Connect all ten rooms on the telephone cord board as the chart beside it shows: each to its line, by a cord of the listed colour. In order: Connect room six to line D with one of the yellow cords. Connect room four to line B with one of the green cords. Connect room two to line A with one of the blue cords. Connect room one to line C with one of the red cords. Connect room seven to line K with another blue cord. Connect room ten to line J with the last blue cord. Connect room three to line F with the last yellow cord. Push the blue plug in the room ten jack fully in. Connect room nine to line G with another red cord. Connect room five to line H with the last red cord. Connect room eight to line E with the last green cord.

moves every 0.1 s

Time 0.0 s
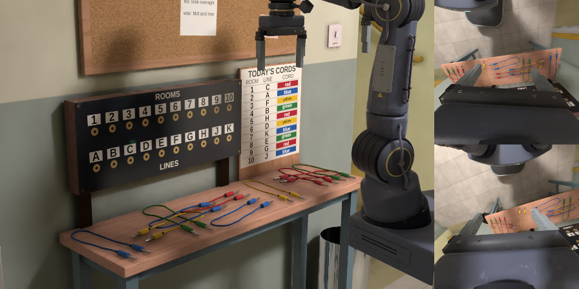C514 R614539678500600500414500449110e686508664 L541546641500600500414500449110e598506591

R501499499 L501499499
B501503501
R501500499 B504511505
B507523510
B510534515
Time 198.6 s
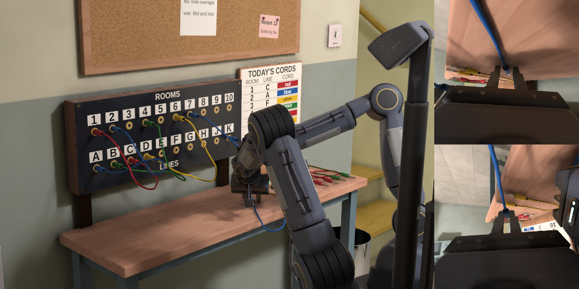C514 R560643701527571565407500538012e616573673 L528655703511571570401500516028e532574595

hold
L501500499
hold
L501499499
hold
hold
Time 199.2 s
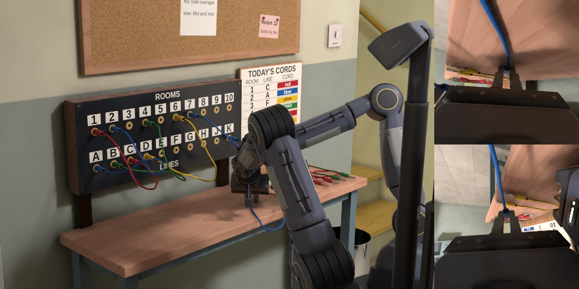C514 R560643701527571565407500538012e616573673 L528655703511571570401500516013e532574595

hold
R501497502499496500500 L502494493499496500500
R503495504497492501500 L504488485497492500500
R505492506494488502500 L508481477494488500500
R506490508492485501500 L509477471492485500500e544485477
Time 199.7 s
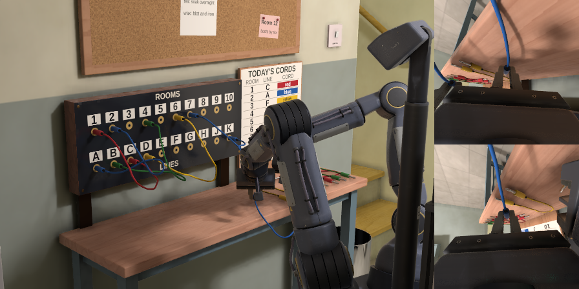C514 R561641704517575564403501524012e623572673 L530649696502575566400501502013e541570590

R506488508492484501500 L508474469492483500500e542488474
R506485507493484501500 L507472470492483500500
R506481505493484501500 L507468474493483499500
R507476503493484500500 L507463477493482499500
R507469500494484500500 L507457481493482499500
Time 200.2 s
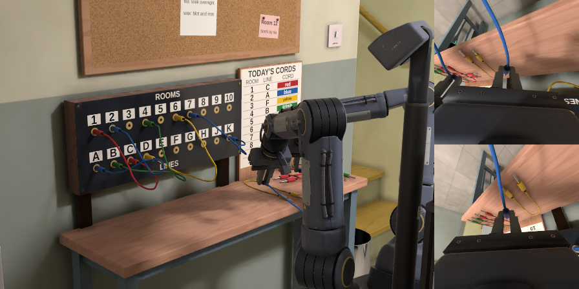C514 R565630707498584555400501494012e642571669 L534632681484583553405501470013e557566576

R508465499494483499500 L508452486494483498500
R507462499495483499500 L508453490495484498500
R506462499496483499500 L507456494497486500500
R503465501498483500500 L507463499501489502500e516500504
R499467504500483501500 L506470504505492504500
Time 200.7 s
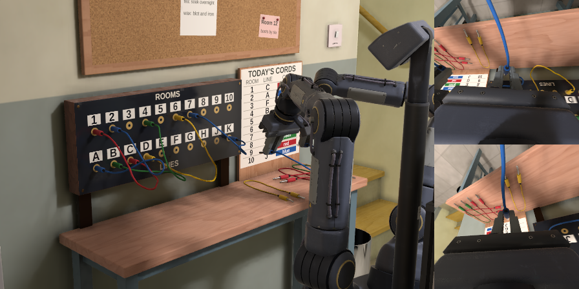C514 R567610707481587545408500462012e653571664 L538609679472585545415500447013e564566575

R496470507501484502500 L504480512509495506500
R494473508503484503500 L500487518512497508500
R492474510505483504500 L494493523511497508500
R490476511505484505500 L486497526508496506500
R489478513505484505500 L477501529505494504500
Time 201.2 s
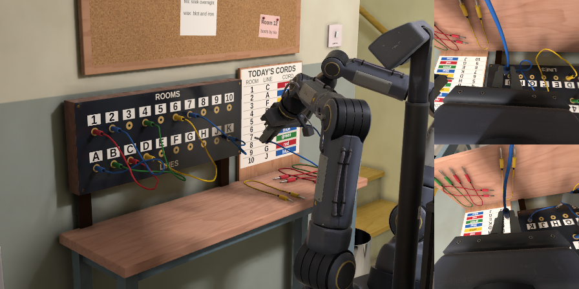C514 R563596713462582542424498435012e655571662 L534604691458572555420500440013e570567579

R488478513506484505500 L471504531503493502500
R487479512506484506500 L469507531502493501500
R487479511506485506500 L469510529501493500500
R490482509505487505500 L475516523501495500500
R494487507504491503500 L483521515
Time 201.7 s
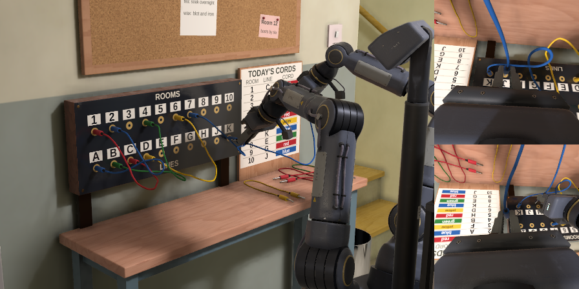C514 R557586720444574537444499417012e654571663 L519611706451571551428500431013e571571600

R497493502503495502500 L490520509
R499497499 L494515505500500500500
L497508501
hold
hold
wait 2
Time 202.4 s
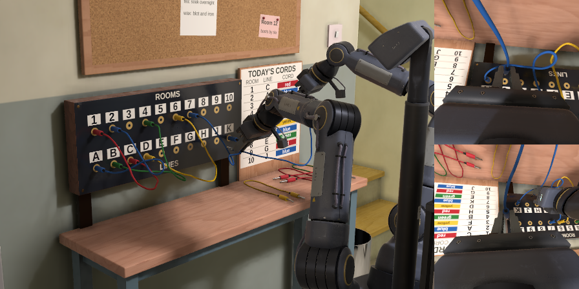C514 R556585720442573536447500415012e654571663 L517617709451571551428500431013e571573604

hold
R499499497
hold
hold
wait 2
L498494501
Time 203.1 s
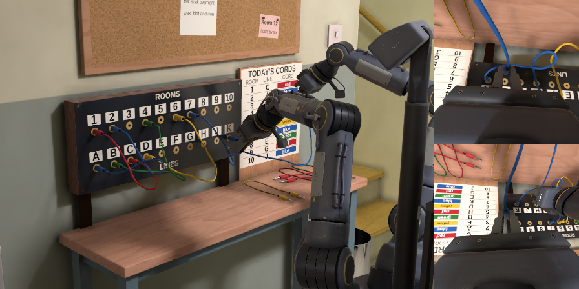C514 R556585720442573536447500415012e654571663 L517617709451571551428500431013e571573604

L495489504
L489491511501500500500
L484496516
L484498515
L487498512
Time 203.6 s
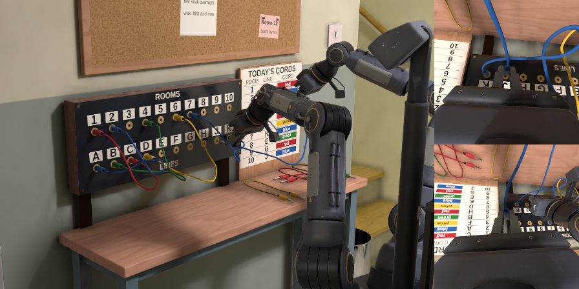C514 R556585720442573536447500415012e654571663 L511613715451571551428500431013e566576611

R500499498 L490499509
L490500508
L490499509
L490499509
L489499510501500501500
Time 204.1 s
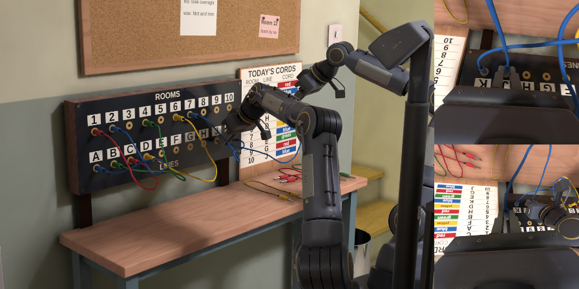C514 R556585720442573536447500415012e654571663 L506613720451571551428500431013e562579618

L489499511
L488499511
L490499509
L491499507
hold
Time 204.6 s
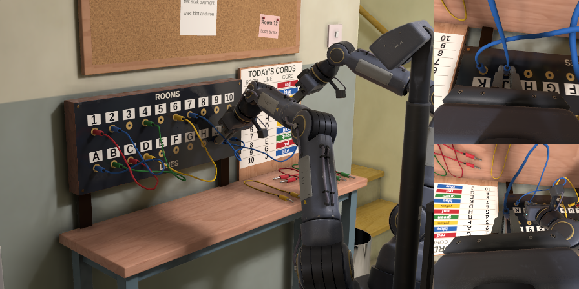C514 R556585719442573537447500415012e654571663 L504613722452572550428500431013e560581621

hold
L496499503502500501500
L500499499500500500513
hold
L500500499
hold
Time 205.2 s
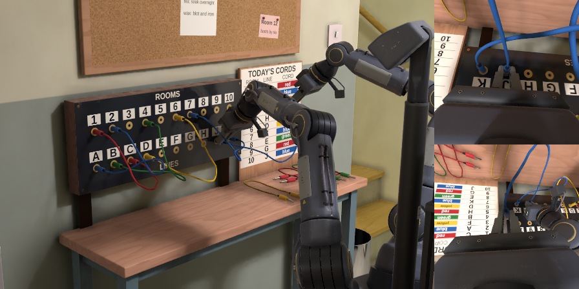C514 R556585720442573536447500415012e653571663 L504613722452572549428500431013e560581621

L500499499
hold
L502498497
L507498492
R499499498 L514496484e515491485
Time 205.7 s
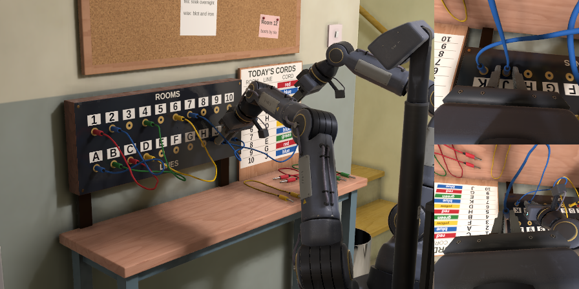C514 R556585720442573536447500415012e654571663 L505613721452572550428500431026e561580619

R492500496500502500500 L522493474e520485474
R483502493500504500500 L526493467
R473503488500506500500 L521494461500502500500
R466504486500507500500 L513495458500504500500
R462505486500508500500 L506496453500505500500
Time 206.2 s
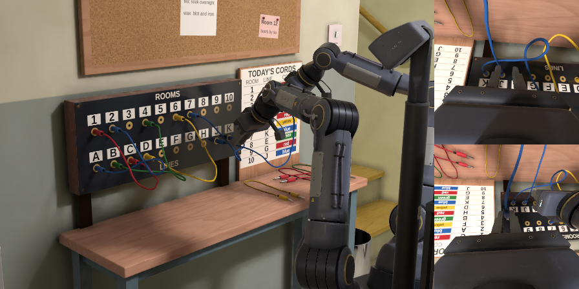C514 R545587716445573541440500420012e646571668 L516610703453572552426500433026e568570598

R464505490501508500500 L500498451500506500500
R467506497501508500500 L498498449499507500500
R471507505500507500500 L498499450499507500500
R479507510500506500500 L499499459500505499500
R488505510500504500500 L499499472500503499500
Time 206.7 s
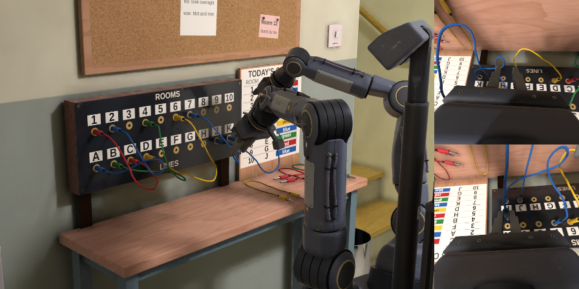C514 R528591716452573548429500429012e629572673 L515610678460572557418501442026e557566568

R495502507 L500499485499502500500
hold
hold
R501499499
R500499500
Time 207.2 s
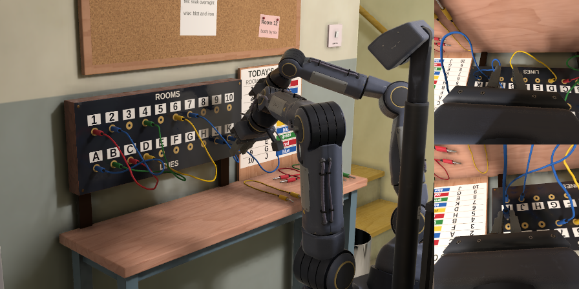C514 R526591718453573549428500430012e627572673 L515610674461572557417500444026e554567564

R497497503
R493494507499501499500
R488492512
R486491515499500499500
R487493515499500499500
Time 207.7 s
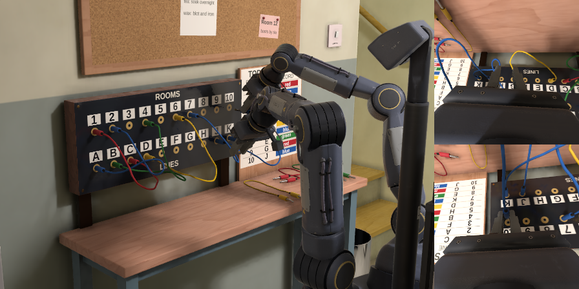C514 R522588724454575548428500431012e618574676 L515610674461572557417500444026e554567564

R489496511
R491498509
R491499509
R491499509
R491499510
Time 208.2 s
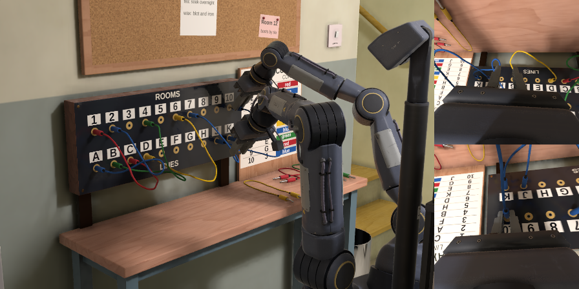C514 R516588729455576547428500431013e608578678 L515609674461572557417500444026e554567564

R491498510
R490498511
R490498511
R490498512
R493499509
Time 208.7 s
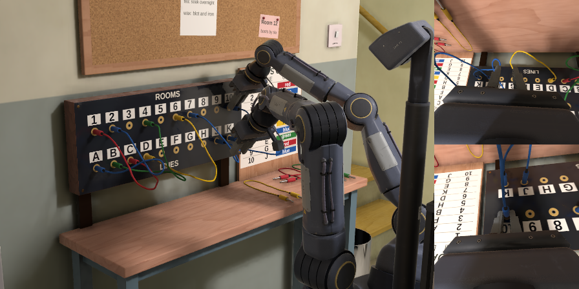C514 R513588733456577546428500431013e601582679 L515609674461572557417500444026e554567564

hold
hold
hold
R495499506
R493499509
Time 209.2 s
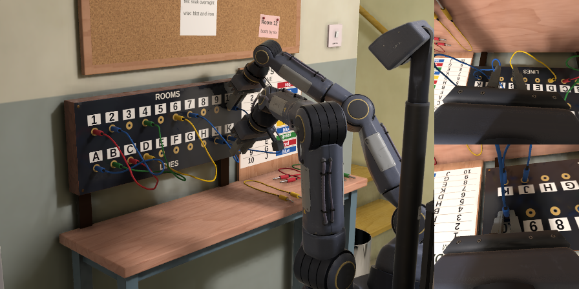C514 R512588733456577546428500431013e599583679 L515609674461572557417500444026e554567564

hold
R493499509
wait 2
R497499504501500501500
R500499500500500500513
R501499499
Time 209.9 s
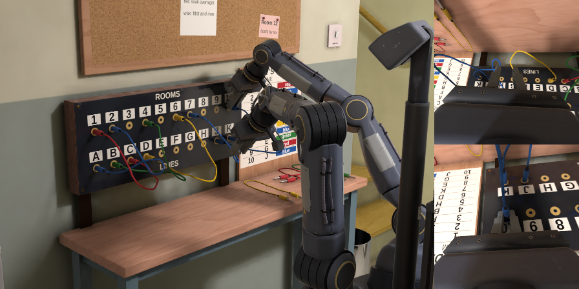C514 R512588733456577546428500431013e599583679 L515609674461572557417500444026e554567564

hold
R500499499
hold
hold
R500500497 L501500499500501500507
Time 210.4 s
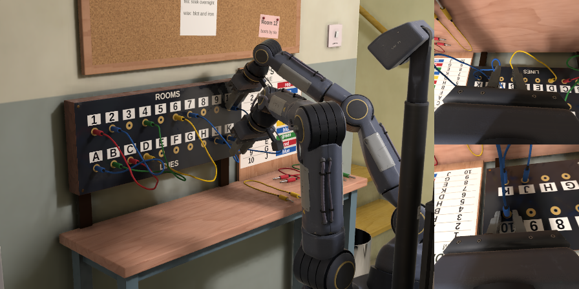C514 R512587734456577546428500431025e599583679 L515610674461572557417500444026e554567564

R506498492 L504501498500504500500
R514495486 L508503496501508500500
R524491480499500500500 L513505494502513500500
R532490476498500499500 L515507494502517500500
R539491475497501497500 L515509495501518500500
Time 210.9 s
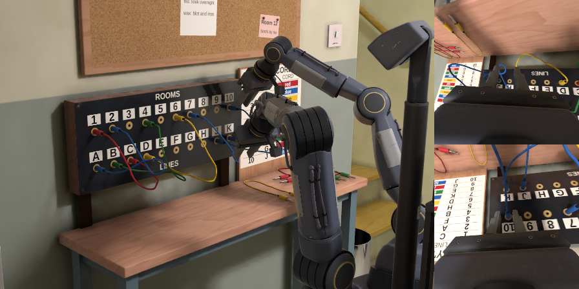C514 R521585725457578545428500431026e612576676 L519612672473571565408501461033e545569556

R543495476495502495500 L515511496501518500500
R542502475494502495500 L514511499502519500500
R540510474494501495500 L513512501502519499500
R536518474495501495500 L512514502501519499500
R532525474494501495500 L512515503501519500500
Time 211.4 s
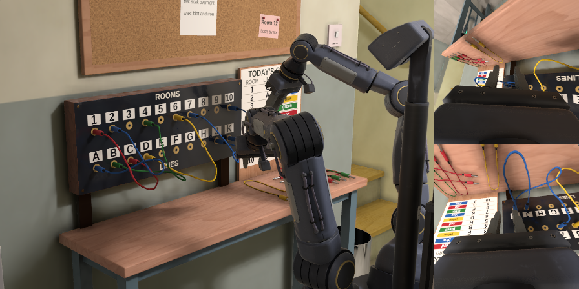C514 R543588711465585539426500433026e633571671 L527619672498569572400502495033e541571553

R526531479494502495500 L510514504501519500500
R521538485494502495500 L509514505502519500500
R514542490494501495500 L508513506502519500500
R510545493494501495500 L506512507502520500500
R507547496495501495500 L504510508503519500500
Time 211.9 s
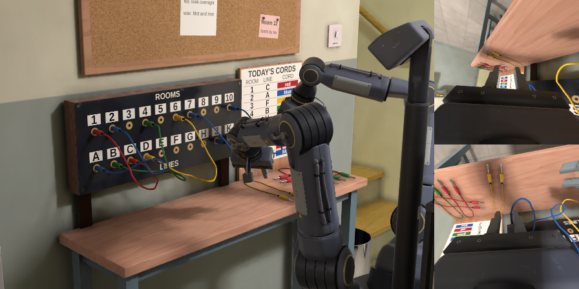C514 R553610704474592530424499435026e643570668 L531627675524568570405502530033e547567565

R506549498495502495500 L502510508502519500500
R505549498494502495500 L499510508502519500500e500501541
R505547498495501496500 L497509509502519500500
R504538498496501496500 L496508509502519500500
R503527498497501497500 L495507509502518500500
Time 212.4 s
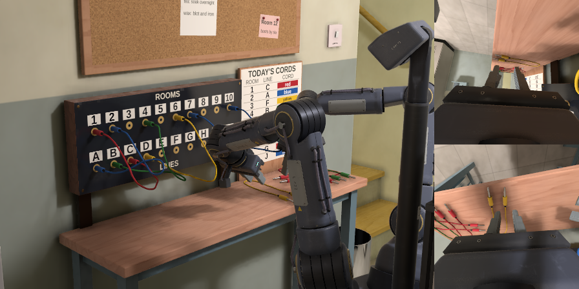C514 R555635703483596522422500437026e641571670 L530633681548565559422501562033e545569586

R502514499 L495506507501515500500
L497504505501511500500
hold
L500500500500501500500
hold
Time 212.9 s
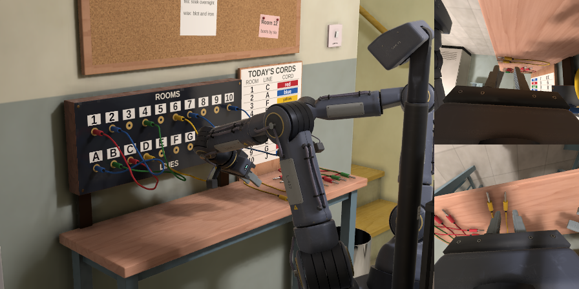C514 R556639703484596521422500438026e640571671 L528635683557564551433500574033e542572596

hold
hold
hold
R501500500
hold
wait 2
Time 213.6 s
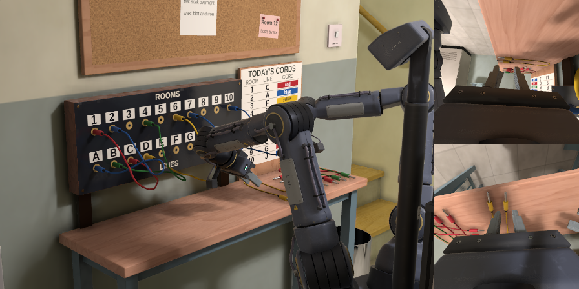C514 R556639703484596521422500438026e640571671 L528635683557564551433500574033e542572596

R501514499500503500500
R502528498500505500500
R503531497499505500500
R503526497500504500500
R502521498500503500500
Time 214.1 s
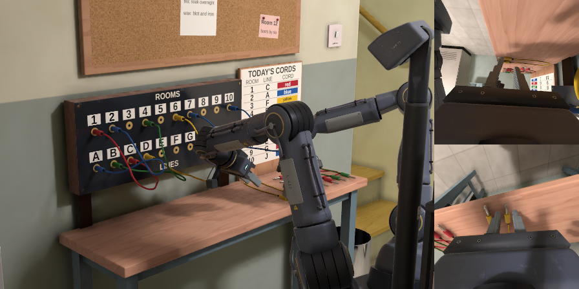C514 R557653702486597521417500444026e638571672 L528635683557564551433500574033e542572596

R501516499e496502507
R500509499
R500502499
hold
R501499499500500500474
hold
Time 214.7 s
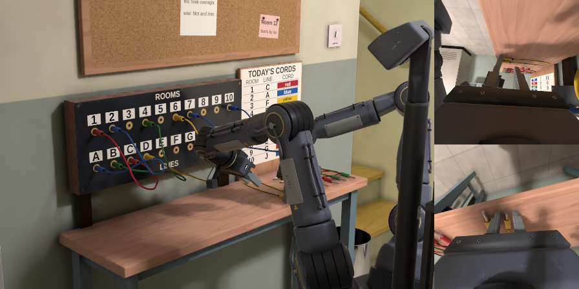C514 R557656702486597521417500444026e637572674 L528635683557564551433500574033e542572596

hold
hold
hold
hold
R500498500 L503500501
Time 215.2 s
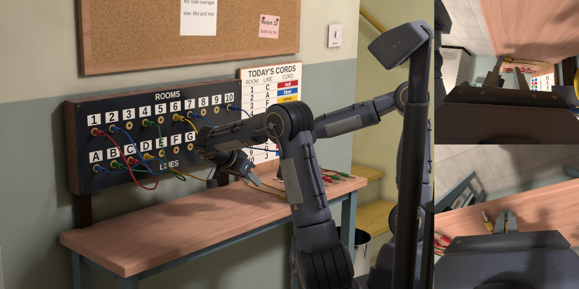C514 R557656702486597521417500445005e637572674 L528635683557564551433500574033e542572596

R500490500500499500500 L514505512
R500484500500497500500 L526511524e509504517
R500485501500492501500 L531513529e512505521
R500489501501487500500 L530512528e511505520
R499492501501484500500 L518507516e506503512
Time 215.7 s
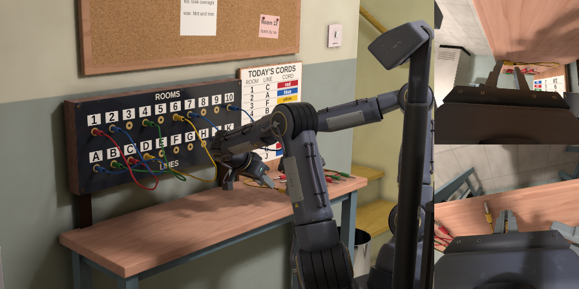C514 R557650703483597520424500435005e639572673 L540640695557565551433500574033e546573604

R498494502500483500500
R498496501500483500500
R499497501500483500500
R500496502500483500500
R500496502500483500500
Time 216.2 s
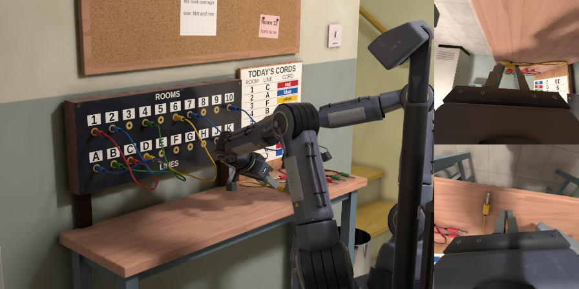C514 R556648704478597513449500414005e641572673 L542641697557564551433500574033e547574605

R499497501500483500500
R499497501500482500500
R499497501500482500500
R500497501500482500500
R500498501500482500500
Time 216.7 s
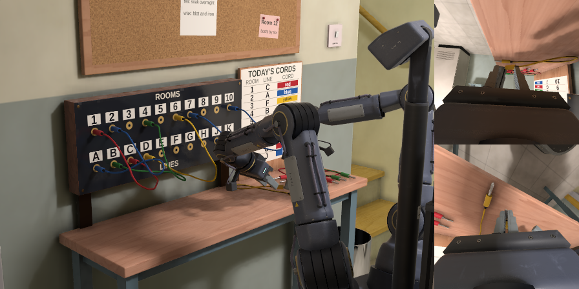C514 R555647705475597505481500402005e641573675 L542641697557564551433500574033e547574605

R500498502500482500500
R499497502500482500500
R500497501500482501500
R500498501500482501500
R500498501500482500500
